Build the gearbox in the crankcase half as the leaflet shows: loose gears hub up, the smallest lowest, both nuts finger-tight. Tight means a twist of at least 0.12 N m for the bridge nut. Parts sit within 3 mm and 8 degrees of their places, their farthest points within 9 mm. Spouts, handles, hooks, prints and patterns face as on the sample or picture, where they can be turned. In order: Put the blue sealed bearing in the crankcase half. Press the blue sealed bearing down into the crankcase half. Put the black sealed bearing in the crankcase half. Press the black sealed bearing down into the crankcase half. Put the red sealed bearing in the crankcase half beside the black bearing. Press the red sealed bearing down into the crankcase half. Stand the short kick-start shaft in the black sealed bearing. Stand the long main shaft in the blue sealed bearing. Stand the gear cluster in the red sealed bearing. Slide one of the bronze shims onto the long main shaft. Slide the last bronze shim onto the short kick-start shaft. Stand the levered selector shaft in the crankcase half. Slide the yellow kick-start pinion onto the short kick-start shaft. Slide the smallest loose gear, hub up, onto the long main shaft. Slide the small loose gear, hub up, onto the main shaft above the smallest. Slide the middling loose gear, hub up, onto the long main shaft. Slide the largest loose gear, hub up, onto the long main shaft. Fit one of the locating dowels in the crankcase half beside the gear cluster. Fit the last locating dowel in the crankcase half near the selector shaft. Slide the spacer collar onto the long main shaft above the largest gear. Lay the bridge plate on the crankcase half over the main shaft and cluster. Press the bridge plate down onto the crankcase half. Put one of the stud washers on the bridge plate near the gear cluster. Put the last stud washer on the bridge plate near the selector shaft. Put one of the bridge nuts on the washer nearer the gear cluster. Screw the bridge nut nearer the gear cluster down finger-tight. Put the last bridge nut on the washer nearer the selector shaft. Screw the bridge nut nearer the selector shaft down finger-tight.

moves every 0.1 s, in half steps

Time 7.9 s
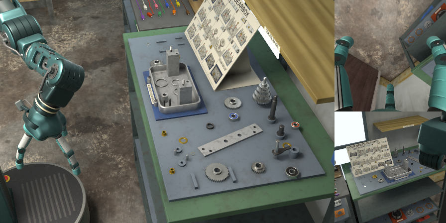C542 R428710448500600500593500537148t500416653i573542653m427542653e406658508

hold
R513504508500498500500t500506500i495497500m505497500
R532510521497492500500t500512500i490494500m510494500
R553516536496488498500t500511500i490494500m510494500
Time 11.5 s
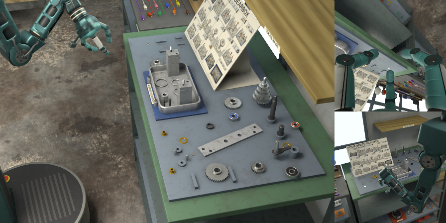C542 R438741618539590520460497591053t500465653i530517652m470517652e367722584

R491502504
hold
hold
hold
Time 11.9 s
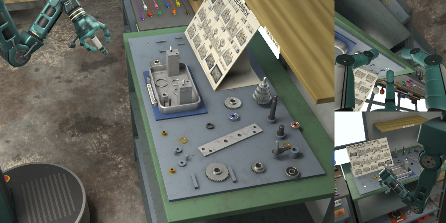C542 R437741619538590521458497591053t500465653i530517652m470517652e366722584

B500500497
B500500489
B500500478
B501500468
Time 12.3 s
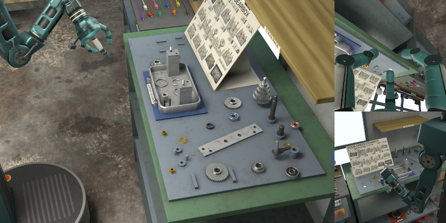C542 R439741615539590519462497592053t500465653i530517652m470517652e367722583

B501500458
R502500499 B501500449
B501500441
B501500435
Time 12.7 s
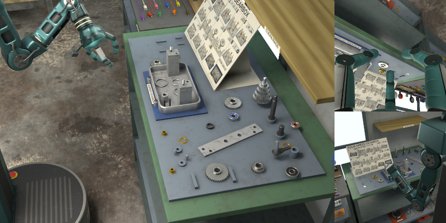C542 R446741598542590513478497597053t500465653i530517652m470517652e369722579

R500500497 B501500430
B501500426
B501500423
B501500422
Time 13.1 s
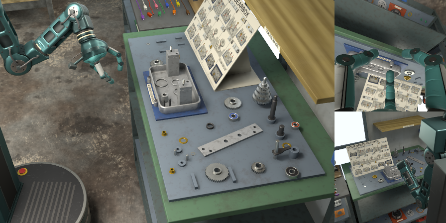C542 R451741572543590503500496600053t500465653i530517652m470517652e371722571

B501500422
B501500423
B501500426
B501500432
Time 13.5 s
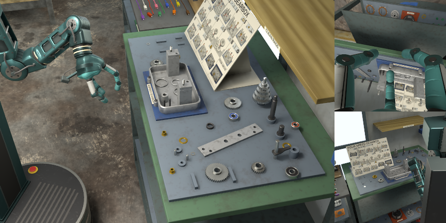C542 R449741546543590493523496597053t500465653i530517652m470517652e372722564

B501500438
B501500445
B501500454
R500500503 B501500463
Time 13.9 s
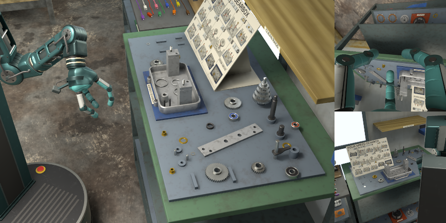C542 R445741529541590486538496592053t500465653i530517652m470517652e371722558

B500500473
B500500483
R501498502 B501500492
B504500493
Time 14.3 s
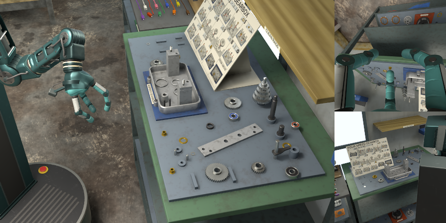C542 R443741525541590484543496590053t500465653i530517652m470517652e371722556

B509500485
B517500473
B524499461
R504504495 B530499451
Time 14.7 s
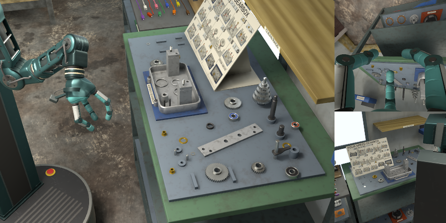C542 R446741511539590480551497586053t500465653i530517652m470517652e376722551

B535498443
B539498435
R499500498 B542497430
B545497426
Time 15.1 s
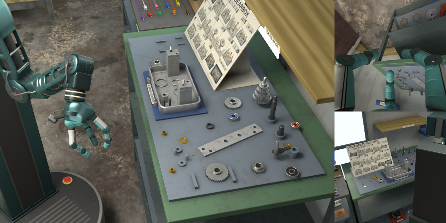C542 R447741481534590473567497574053t500465653i530517652m470517652e386722535

B547496425
R499500496 B547496424
B546496426
B545497428
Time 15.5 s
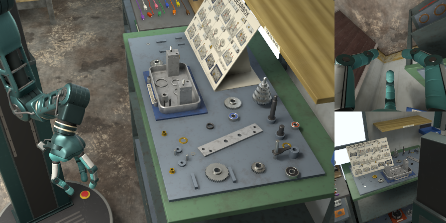C542 R441741446527590466583497556053t500465653i530517652m470517652e394722514

B542497433
B538497438
R500500503 B533498447
B528498457
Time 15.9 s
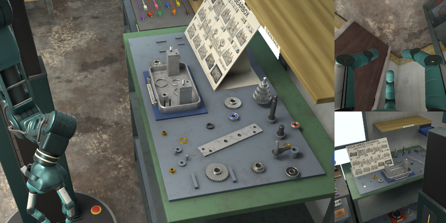C542 R431742421520590462591496540053t500465653i530517652m470517652e397722495

B522499465
R500498503 B515499476
B508499487
R502498503 B503499496
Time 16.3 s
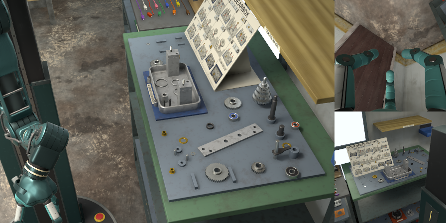C542 R426742413518590461594496534053t500465653i530517652m470517652e397722487

B502499505
B504499514
R500500500 B506499523
B509499532
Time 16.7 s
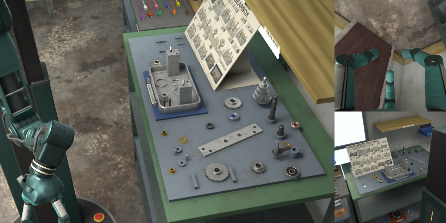C542 R432741414520590461592496539053t500465653i530517652m470517652e399722486

B512500541
R503500500 B514500549
B515500556
B517500562
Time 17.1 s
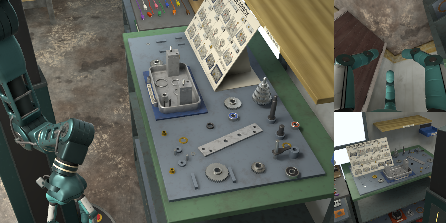C542 R449741416525590464585496552053t500465653i530517652m470517652e405722483

B519501569
B520501575
B521501580
B522501582
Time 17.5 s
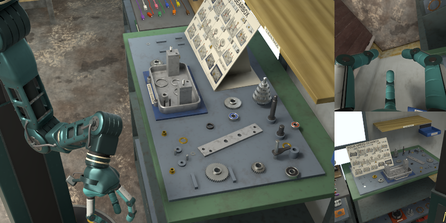C542 R472741424532590471573496569053t500465653i530517652m470517652e414722480

R501500502 B523502585
B524502589
B524502588
B524502588
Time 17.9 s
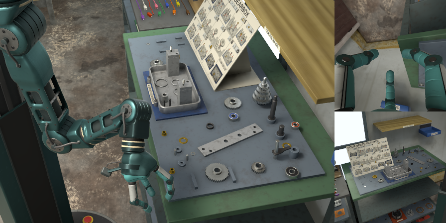C542 R493741438538590478556497583053t500465653i530517652m470517652e426722479

B524502587
B523502584
B522502581
B521502576
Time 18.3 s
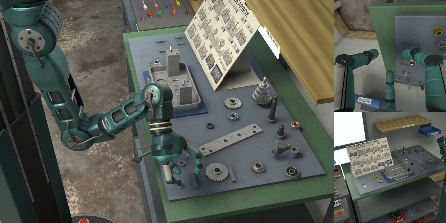C542 R515741460542590489531497595053t500465653i530517652m470517652e438722482

B520502572
B519502566
B517502559
B515502552
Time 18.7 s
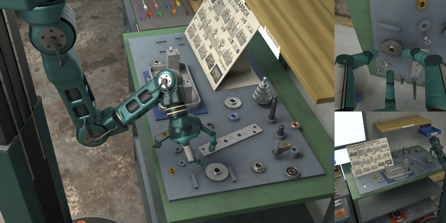C542 R526741479543590498512497599053t500465653i530517652m470517652e446722486

B513501544
B511501536
R499500498 B508501528
B506501520
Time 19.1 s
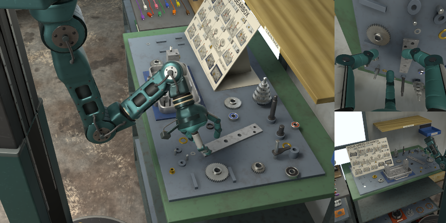C542 R530741490543590502502497600053t500465653i530517652m470517652e451722489

B504501511
R499498498 B501501504
hold
hold
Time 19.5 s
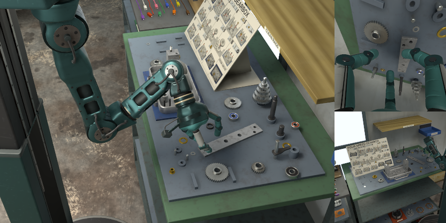C542 R531741492543590503500497600053t500465653i530517652m470517652e452722490

hold
hold
R502502503 B500500500
R510506517500498503500
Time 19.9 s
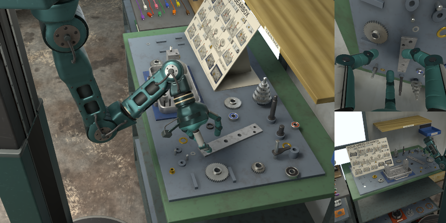C542 R531742492543590503500497600053t500465653i530517652m470517652e452722490

R521508536497494507500
R531514554495490511500
R538518566493488515500
R542520576492484520500
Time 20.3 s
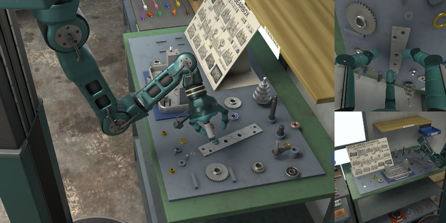C542 R538745505534594502493501600053t500465653i530517652m470517652e461720495

R546520580492480523500
R546520580493478525500
R546520578495478524500
R546522578495478524500
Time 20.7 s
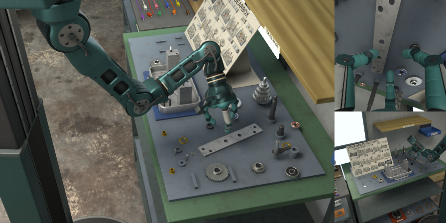C542 R547749520518598501478503598053t500465653i530517652m470517652e477712506

R545522579498480524500
R542520571500484520500
R535518561498486514500
R524514547499490508500
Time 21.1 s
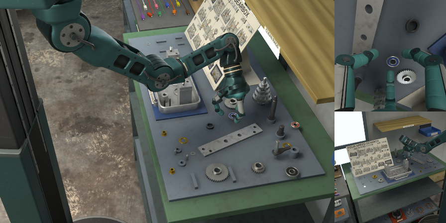C542 R555754536503600500465501594053t500465653i530517652m470517652e491698518

R517510534502494506500
R510506517
R502502503500500500500
hold
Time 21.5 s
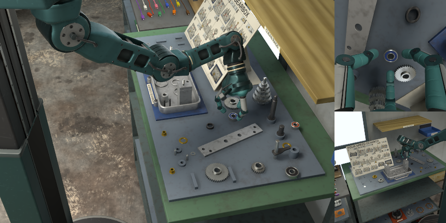C542 R558755541500600500463500593053t500465653i530517652m470517652e496691522

hold
R501514502t500504500i498499500m502499500
R502528503t500506500i496498500m504498500
R502528503
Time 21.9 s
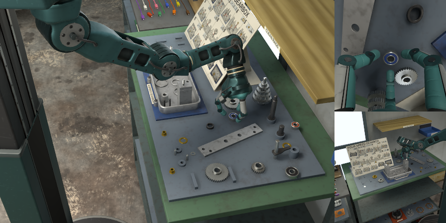C542 R558758541500600500463500593049t500468653i529517652m471517652e496690522

R501520502t500506500i496498500m504498500
R500514500t500506500i496498500m504498500
R499508498t500506500i496498500m504498500
Rt500506500i496498500m504498500
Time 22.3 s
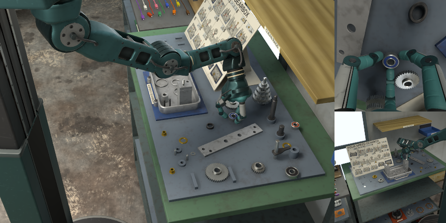C542 R558762541500600500463500593036t500476653i524514652m476514652e497689523

Rt500506500i496498500m504498500
R500500500t500506500i496498500m504498500
Rt500501499i501500500m504498500
Rt500506497i492496497m507496497
Rt500513494i485491493m514492493
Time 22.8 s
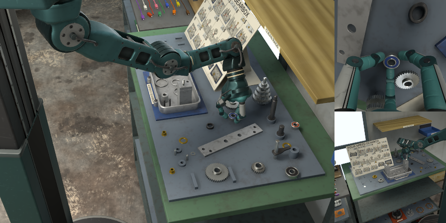C542 R558762541500600500463500593031t500479653i522513653m479512653e497689523

Rt500515493i481489491m517490491
Rt500512495i485491493m513493494
R500496500m513492494
R500480500t500512495m514492493
